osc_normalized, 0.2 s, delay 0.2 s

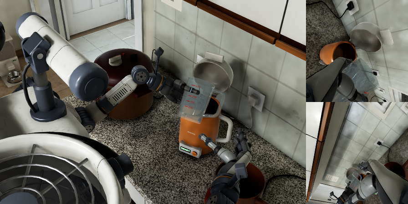R 408 -211 422, 30 95 10, 94 -27 -22, 96, tips 15 -12 123, 21 106 124, 4 106 125, -13 107 122, -28 104 102. L 587 56 307, 41 -91 -3, -61 -30 73, 89, tips 14 7 123, 21 -98 125, 4 -95 126, -13 -94 122, -28 -96 106. Camera -144 -636 1081, 47 62 -63, 80 -60 0

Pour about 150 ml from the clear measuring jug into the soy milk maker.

[0.000, 0.000, 0.000, 0.000, 0.000, 0.000, -1.00, 0.000, 0.000, 0.000, 0.000, 0.000, 0.000, 0.000, 0.000, 0.000, 0.000, 0.000, 0.000, 0.000, 0.000, 0.000, 0.038, 0.027, -0.021, -0.069, 0.147, 0.006, -0.54, 0.000, 0.000, 0.000, 0.000, 0.000, 0.000, 0.000, 0.000, 0.000, 0.000, 0.000, 0.000, 0.000, 0.000, 0.000]
